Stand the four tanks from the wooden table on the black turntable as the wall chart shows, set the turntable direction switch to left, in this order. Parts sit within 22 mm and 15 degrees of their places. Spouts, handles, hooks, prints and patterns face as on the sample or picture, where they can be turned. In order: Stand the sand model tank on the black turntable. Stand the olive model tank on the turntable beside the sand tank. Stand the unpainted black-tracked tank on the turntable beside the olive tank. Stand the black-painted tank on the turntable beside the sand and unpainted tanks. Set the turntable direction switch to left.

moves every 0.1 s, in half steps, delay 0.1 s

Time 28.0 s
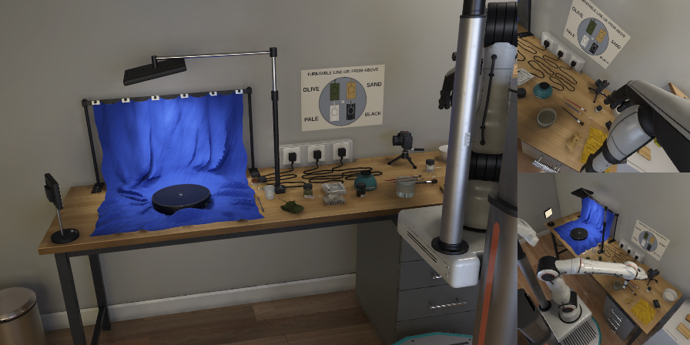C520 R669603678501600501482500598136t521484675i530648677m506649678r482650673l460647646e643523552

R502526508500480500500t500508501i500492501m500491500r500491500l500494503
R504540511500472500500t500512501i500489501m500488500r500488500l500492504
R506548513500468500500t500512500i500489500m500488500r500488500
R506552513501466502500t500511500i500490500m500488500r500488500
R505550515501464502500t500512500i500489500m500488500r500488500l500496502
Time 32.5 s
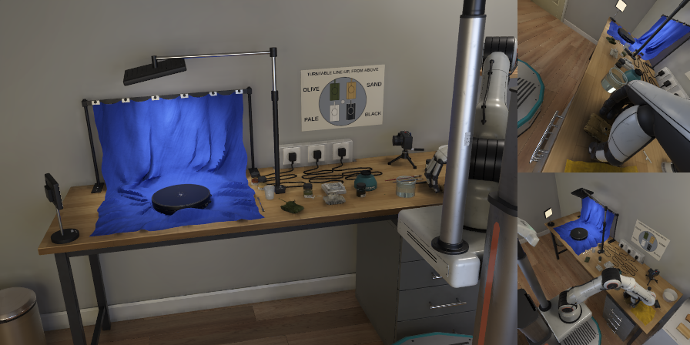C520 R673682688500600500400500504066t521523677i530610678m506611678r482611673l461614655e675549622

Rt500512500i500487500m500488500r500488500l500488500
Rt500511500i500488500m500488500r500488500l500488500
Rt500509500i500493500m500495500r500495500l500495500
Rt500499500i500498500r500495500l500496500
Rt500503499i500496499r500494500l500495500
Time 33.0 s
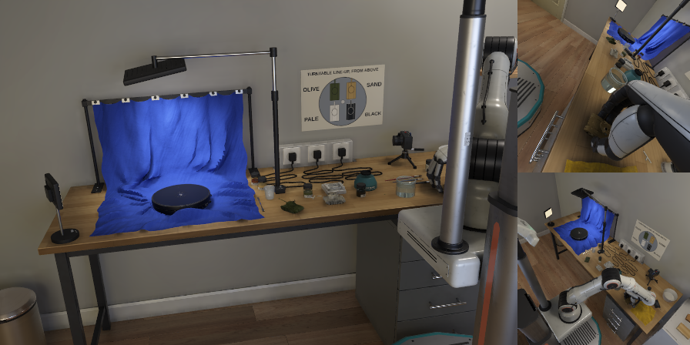C520 R673682688500600500400500504042t521534677i530597679m506597678r482598673l461600655e675549622

Rt501508498i500493498m500498499
Rt501513497i500493498m500497499r500498499
Rr500498499
Rt500513497i500492498m500497499l500498500
Ri500491498r500499500
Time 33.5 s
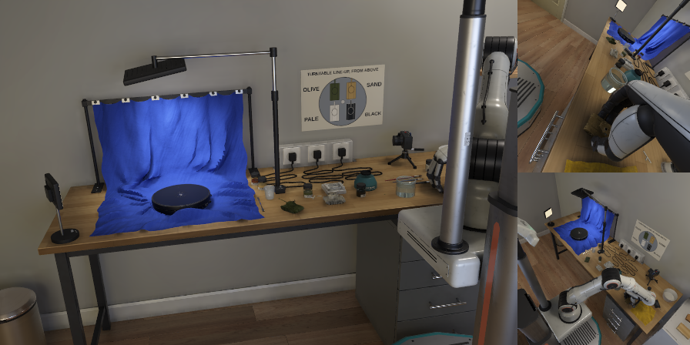C520 R673682688500600500400500504040t522535676i530597678m506596677r482594673l461595655e675549622

hold
R499494498r500498499
R499470498
R499442498
R495414497500502500500
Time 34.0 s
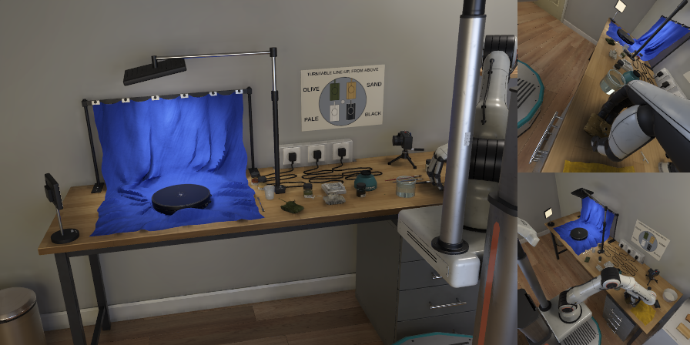C520 R673676688500600500400500504040t522535676i530596678m506596677r482594672l461593655e673546619

R482402497500504500500
R450418495500512500500
R417446491500518500500
R397470487498522501500
R391484487500524500500
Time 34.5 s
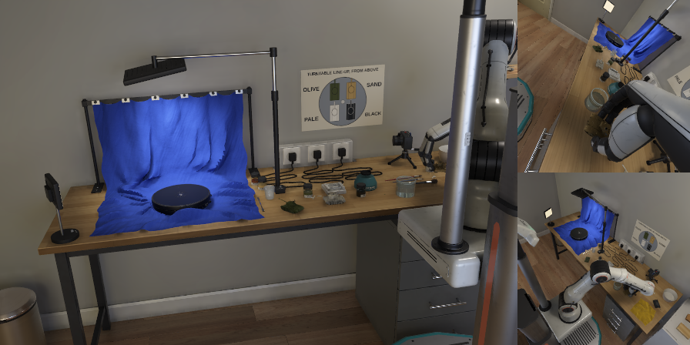C520 R657658687500600500401500517040t522535676i530596678m506596677r482594672l461593655e663534607

R391492487500524500500
R391492487501524502500
R391490489503524501500
R389490488503524501500
R389490488503524503500
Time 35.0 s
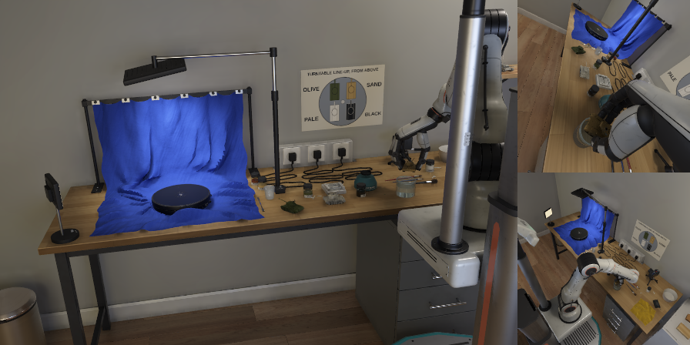C520 R627656684502600499408502539040t522535676i530596678m506596677r482594672l461593655e651528595

R391492487503524503500
R391492487501524502500
R391490487501522502500
R389490488503520501500
R391490487503518501500
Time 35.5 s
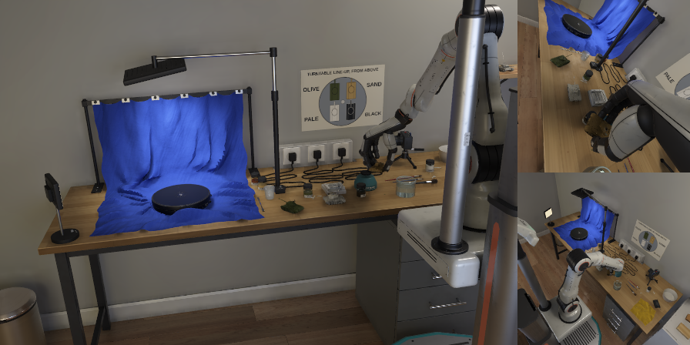C520 R601654681501600499417502556040t522535676i530596678m506596677r482594672l461593655e644525588

R391492487503518503500
R391492489503516503500
R393492486501512502500
R395492488501510502500
R400492488503510501500
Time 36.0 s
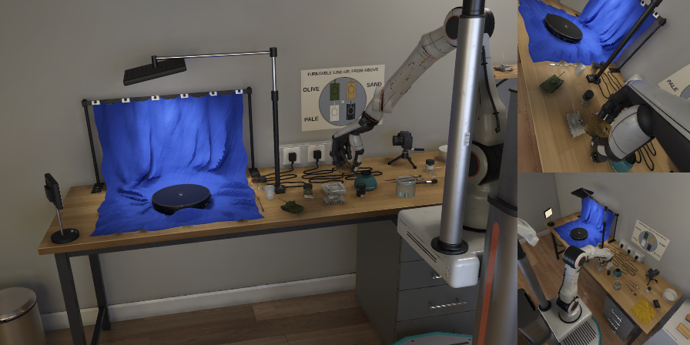C520 R569653678501600499427501569040t522535676i530596678m506596677r482594672l461593655e635526587

R402492490503508501500
R404492489503506501500
R406494490501506502500
R406494488501506502500
R408494490501508502500
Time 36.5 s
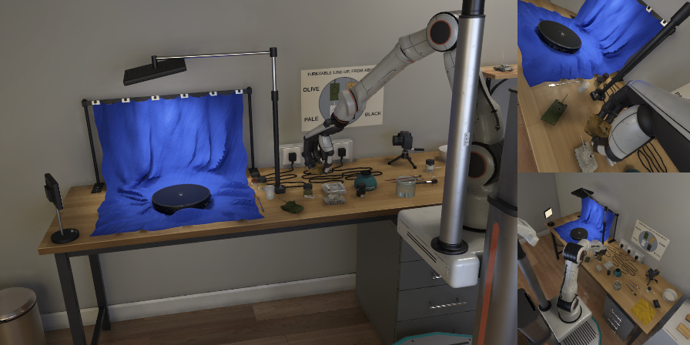C520 R542652675501600499432501573040t522535676i530596678m506596677r482594672l461593655e625529590

R408492490503510501500
R406494488503514501500
R400494488503516501500
R393492488501518502500
R393492488501520504500
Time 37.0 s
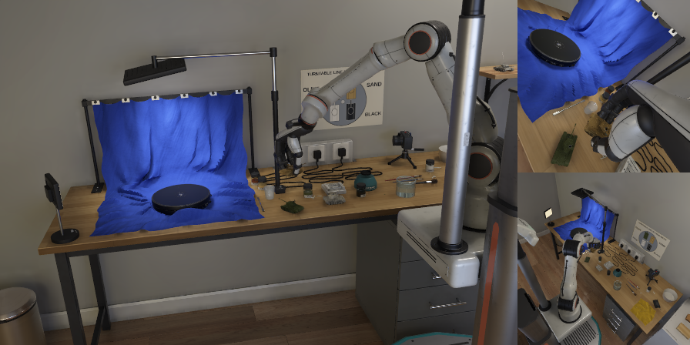C520 R515651672502600499442502582040t522535676i530596678m506596677r482594672l461593655e609536594

R393492488503522503500
R395492488503526501500
R395492488503528501500
R398494489503528501500t501512498i499491498
R408496490503526501500
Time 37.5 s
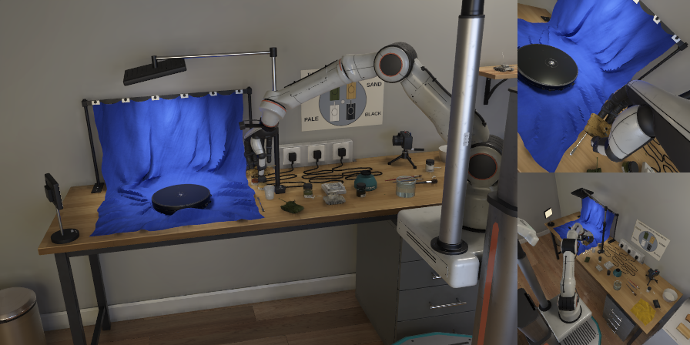C520 R485649669501600499464501593040t522535676i530596678m506596677r482594672l461593655e589552595

R417496491501522502500
R434494492501518502500
R451494493503514501500
R473494496
R489496497501502502500
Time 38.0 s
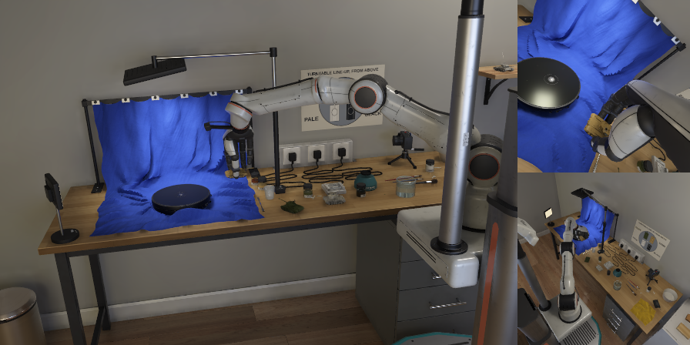C520 R469649668501600500479500598040t522535676i530596678m506596677r482593672l461593655e576569596

R500496500
hold
hold
hold
hold
R506498498
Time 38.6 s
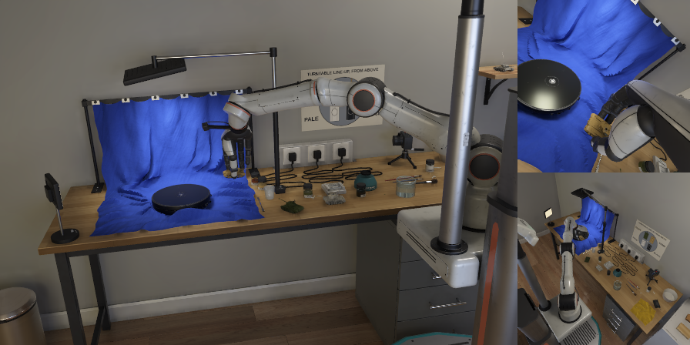C520 R468649668501600500479500598040t522535676i530596678m506596677r482593672l461593655e575571596

hold
R504496499
hold
hold
B501501500
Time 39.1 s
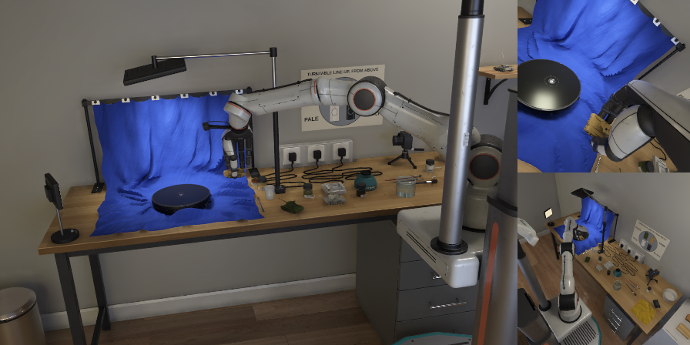C520 R469649668501600500479500598040t522535676i530596678m506596677r482593672l461593655e575571596

B504509500
B510521500
B516535500
B520545500
B523550499
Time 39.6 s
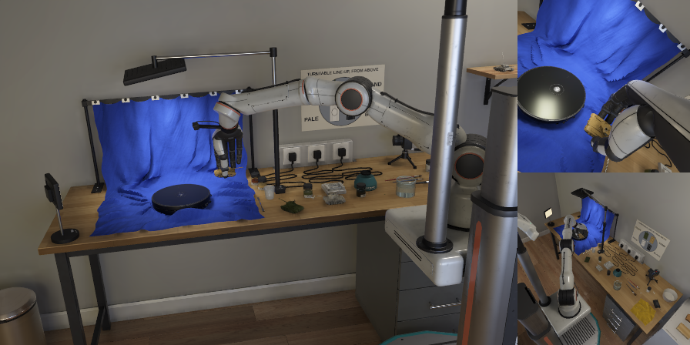C520 R454649671500600500479500598040t522535676i530596678m506596677r482593672l461593655e560571600

B524551499
B522546500
B518539500
B512528500
B506513500
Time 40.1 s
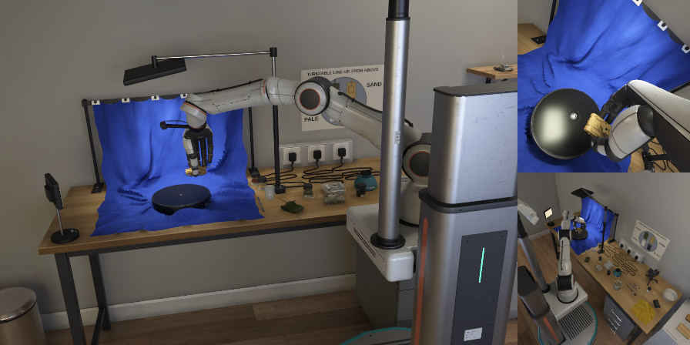C520 R430649678501600500479500598040t522535676i530596678m506596677r482593672l461593655e536570606

hold
hold
hold
hold
hold
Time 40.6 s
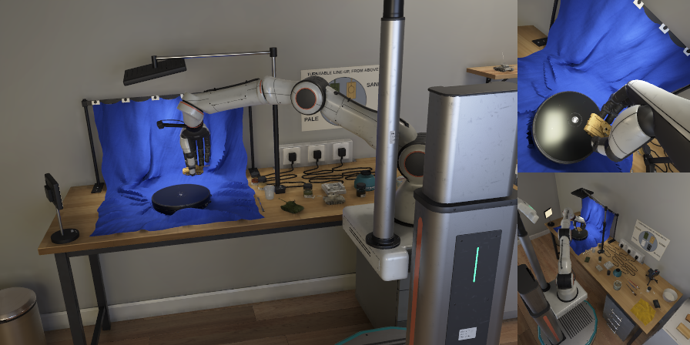C520 R430649679501600500479500598040t522535676i530596678m506596677r482593672l461593655e536571606

hold
hold
R500518485
R498540473501500502500
R499562477
R501568491
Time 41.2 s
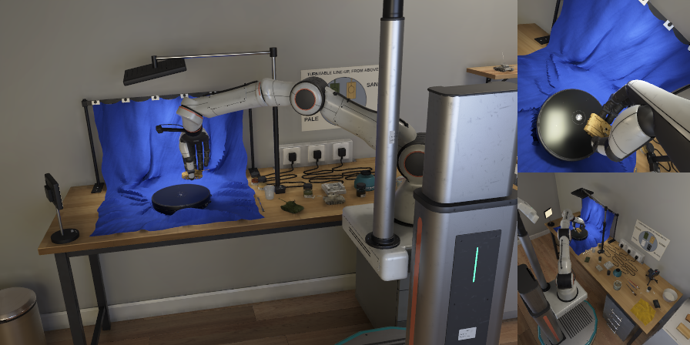C520 R429655675500600500479500598040t522535676i530596678m506596677r482593672l461593655e535571605

R503564497
R501546497
R502530499
R502522499
R502514499
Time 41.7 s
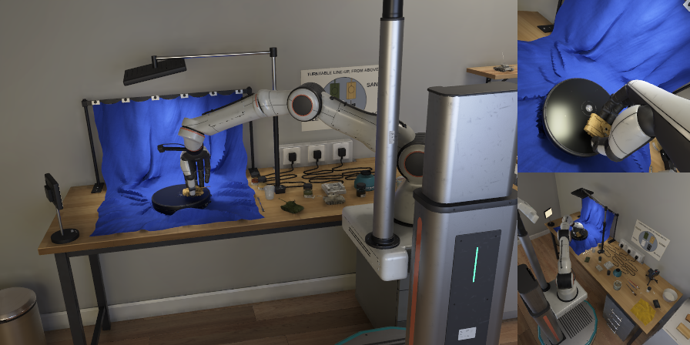C520 R429669675500600500479500598040t522535676i530596678m506596677r482593672l461593655e533576606

R504506499t501509498i499494498r501500500
Rt500503500i500498500m500499500r501500500
Rt500499500i500501500m500501500r500501500l500501500
R501498497t500499500i500501500m500502500l500502500
Rt500499500i500502500m500502500r499502500l500503500
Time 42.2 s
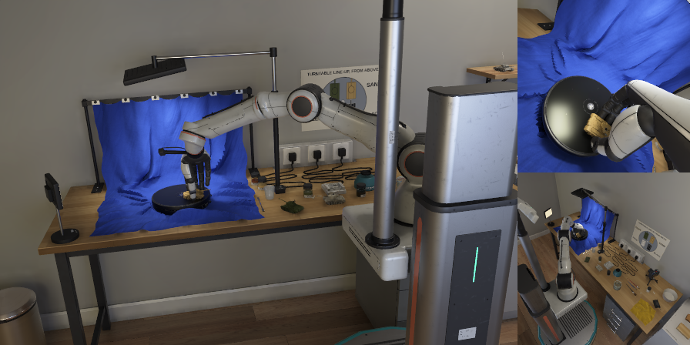C520 R429671675500600500479500598043t522533677i530597678m506597678r483594672l461594655e533576606

Rt500498500i500502500m500503500r500503500l500503500
Rt500495500i500506500m500506500r500508500l500507500
Rt500494500i500507500m500506500r500510500l500513500
Rt500496500
Rm500502500
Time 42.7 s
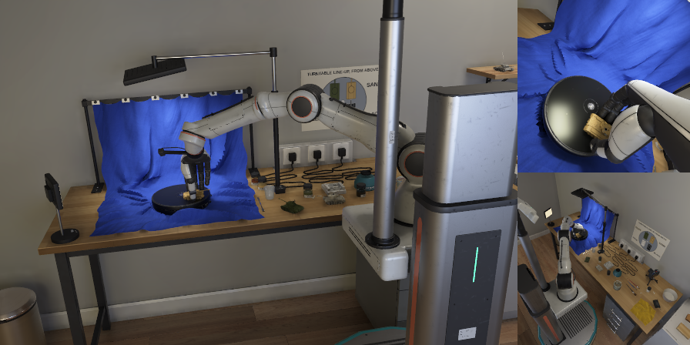C520 R429671675500600500479500598053t521529677i530604678m506603678r482602672l461603655e533576606

hold
hold
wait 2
R502468499
R502436499
R504406499500498500500
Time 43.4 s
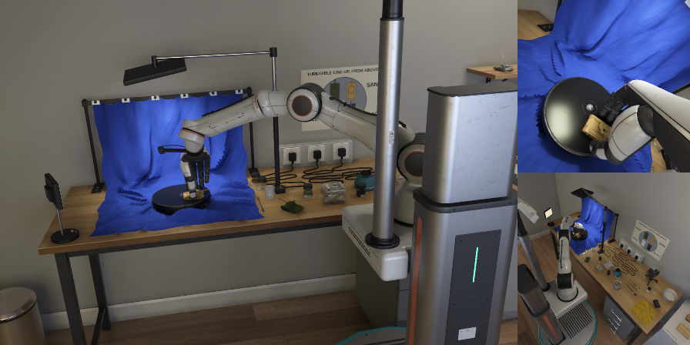C520 R429665675500600500479500598057t521527677i530606678m506605678r482606672l461609655e534573605

R510400497500494500500
R524414496500482500500
R541444495500470500500
R547476497500462500500
R549492495500460500500t500498500i500502500m500502501r500503500l500503500
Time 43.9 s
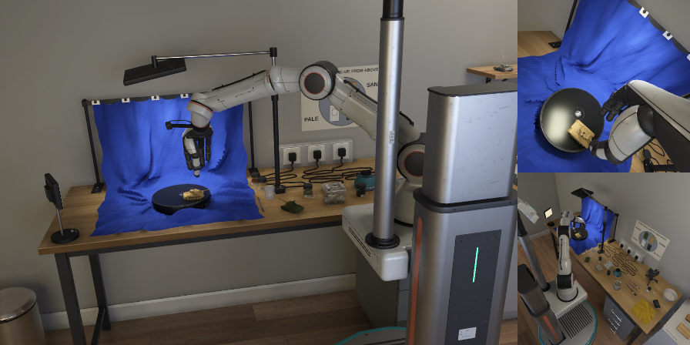C520 R436647674500600501460499591057t521527677i530606678m506605678r482606672l461609655e545555604

R549500495497462499500t500495500i500505500m500505501r500505500l500505500
R549500495497462499500t500496500m500505500
R549500495498462501500
R548500493498462501500l500501500
R549500495498464501500
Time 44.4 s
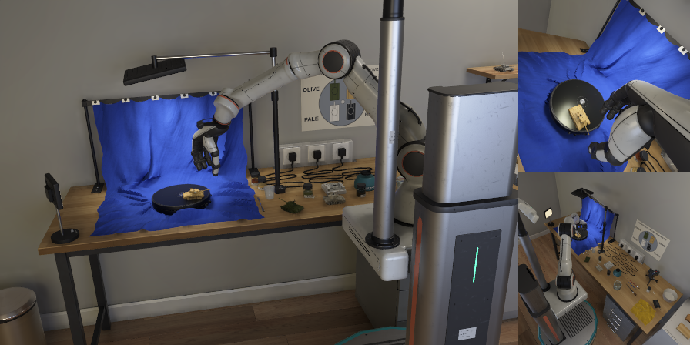C520 R447647673500600501432500573066t521523677i530611678m506611678r482611672l461614655e556545604

R546502493498466501500
R542502495498466501500
R541500495498466501500
R542502495496468501500
R546502492496468499500
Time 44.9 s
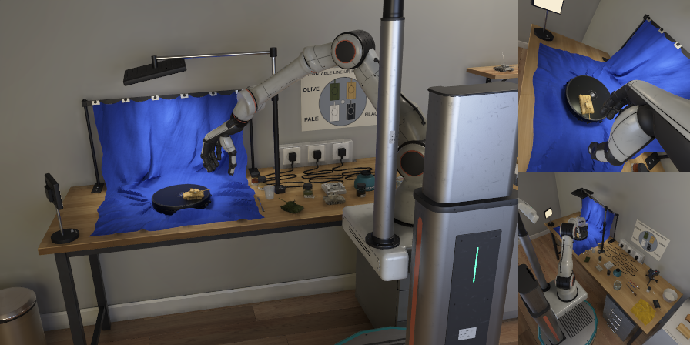C520 R460648672500600501411499545067t521523677i530611678m506611678r482611672l461614655e567538605

R549506490497466499500
R553506489498464501500
R560510489496462501500
R560508489496462501500
R560508489498462501500
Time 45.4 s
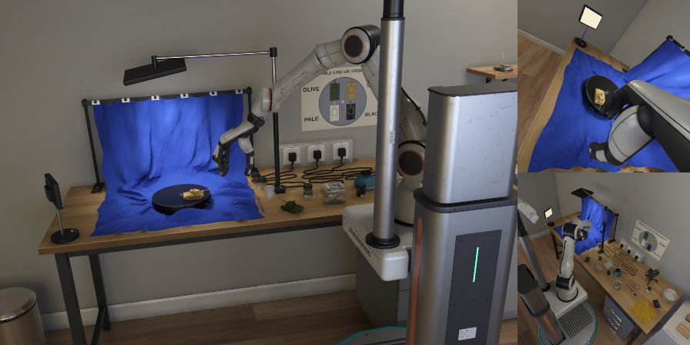C520 R475650669500600501401499513067t521523677i530611678m506611678r482611672l461614655e574536607

R559510487497462499500
R561512489497460499500
R562510490497460499500
R561510489496462499500
R561510489496462499500
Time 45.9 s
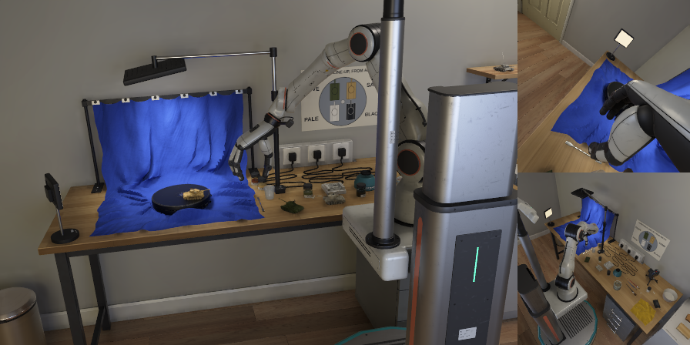C520 R491653667499600501403499476067t521523677i530611678m506611678r482611672l461614655e578535611

R561512489497462497500
R561510489497462497500
R561510489497462497500
R562512490497462499500
R560512489497462499500
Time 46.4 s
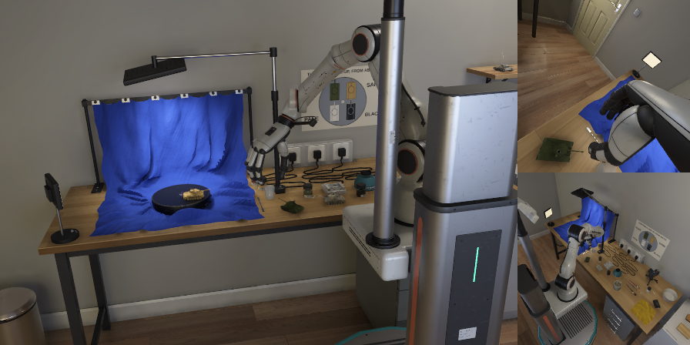C520 R507656664498600501418499443067t521523677i530611678m506611678r482611672l461614655e581536615

R556510490497464497500
R549508490499468496500
R538506494499476496500
R525502494497486497500
R511502496497494497500
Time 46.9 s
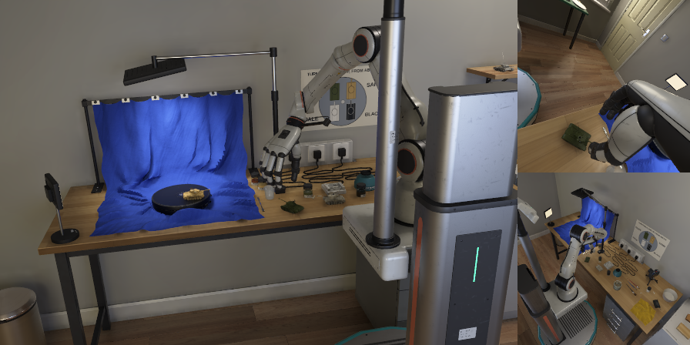C520 R518658662499600500435499424067t521523677i530611678m506611678r482611672l461614655e582537617

hold
R502498499
hold
R505502496
R515520493500498500500
